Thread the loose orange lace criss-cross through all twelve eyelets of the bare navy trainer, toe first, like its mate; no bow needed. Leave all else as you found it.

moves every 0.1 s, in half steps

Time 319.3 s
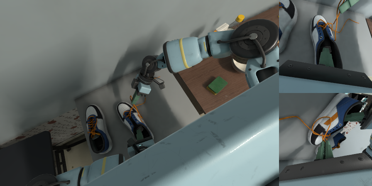C570 R474657292451568445518447417003e567583309 L479669259480572567596500529000e416610212

R501506503482532482500
R499504502486528484500
R500502500491516491500
R500500500
hold
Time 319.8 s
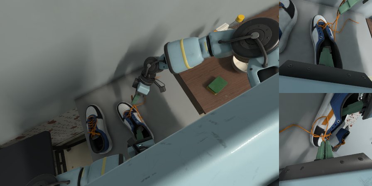C570 R474658292449568447499439421003e568581309 L479670259480572567596500529000e416610211

R500500500500500500500
hold
hold
hold
R495476513504494500500
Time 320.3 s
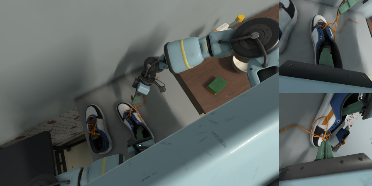C570 R474658292450568447499439421003e568581309 L479670259480572567596500529000e416610211

R493452526509490500500
R490442528511486505500
R491448527509486509500
R487450525506486519500
R485450520504486527500
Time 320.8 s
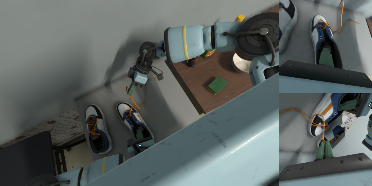C570 R471643299449567446516446417003e567577308 L479669259480572567596500529000e416610211

R489466512502488530500
R489482503500492534500
R490498493500494534500
R491506486502496535500
R495512484501498532500
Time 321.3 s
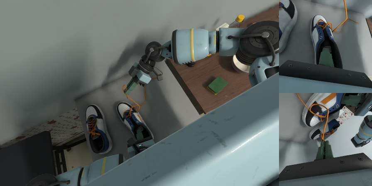C570 R468641298434550444536456418003e575587311 L479670259480572567596500529000e416610211

R502520483501500528500
R511536483504498518500
R520552483506494505500
R522556484505494498500
R523552487505496498500
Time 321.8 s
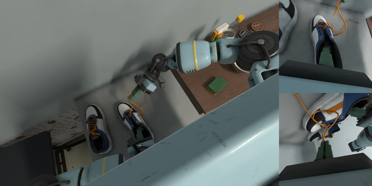C570 R472652294431546443543463418003e580597312 L479670259480572567596500529000e416610211

R521546490505498496500
R517538493503498495500
R510522494
hold
hold
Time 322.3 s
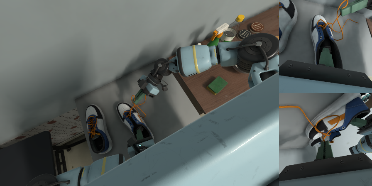C570 R475658293433548443543463418003e581600312 L479670259480572567596500529000e416610211

hold
hold
hold
hold
hold
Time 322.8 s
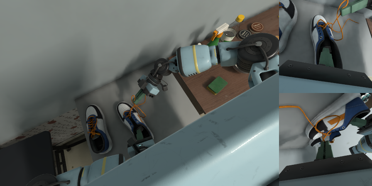C570 R475658293433548443543463418003e581599312 L479670259480572567596500529000e416610211

R499498502505488507500
R498498504511474514500
R497498505511470517500
R496498503509470518500
R497498501509470518500
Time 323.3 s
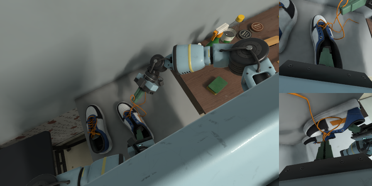C570 R475657293440545434563475426003e577604311 L479670259480572567596500529000e416610211

R497500501511470519500
R497500501511470519500
R497500501511472519500
R496500500511474522500
R496500500510476523500
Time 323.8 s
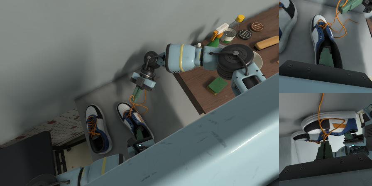C570 R474657294452541423584498446003e569608310 L479670259480572567596500529000e416610211

R496502500510476525500
R496502500510476525500
R496504500510476525500
R496504498510478523500
R496502498506486514500
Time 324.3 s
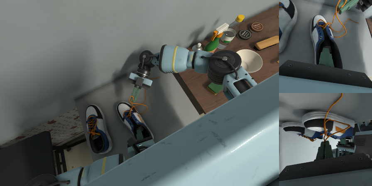C570 R473658293460538417591522466003e562613308 L479670259480572567596500529000e416610211

R498502499502494505500
hold
hold
hold
hold
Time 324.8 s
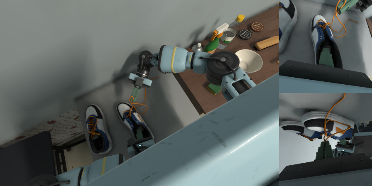C570 R473658293460538416592523467003e561614308 L479670259480572567596500529000e416610211

hold
R505498498496512491500
R509496496491522482500
R509494496490526477500
R507494495488526476500
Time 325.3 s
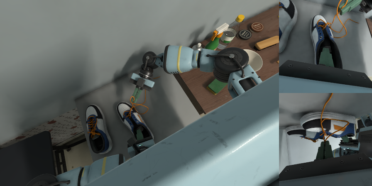C570 R474657293453539421588508452003e567612310 L479670259480572567596500529000e416610211

R505494494487526477500
R506496492489526478500
R505494491488526480500
R503492490486528484500
R501492489486528484500
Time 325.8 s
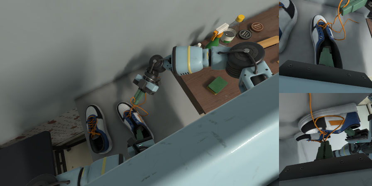C570 R475656290442540429573486433003e577608311 L479670259480572567596500529000e416610211

R501492489484528483500e528478503
R501494489484528483500
R499496488485528486500
R495498488488524489500
R492502489489520495500
